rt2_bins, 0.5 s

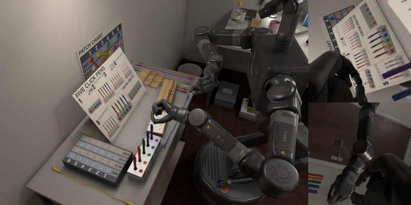R 371 133 1013, 80 56 -22, -49 82 28, 4, tips 15 33 124, 16 61 125, 6 43 75, -10 40 66, -21 39 60. L 546 281 976, 90 24 -36, -26 97 0, 0, tips 18 -38 107, 19 -53 108, 6 -44 69, -10 -41 61, -21 -40 55. Base. Camera 441 916 1695, 10 -71 -70, -99 -14 0

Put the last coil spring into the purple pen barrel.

0 128 128 128 128 128 128 244 128 128 128 128 128 128 128 128 128 128 128 128 128 128 128 128 128 124 131 128 129 255 128 128 128 128 128 128 128 128 128 128 128 128 128 128 128 128 128 128
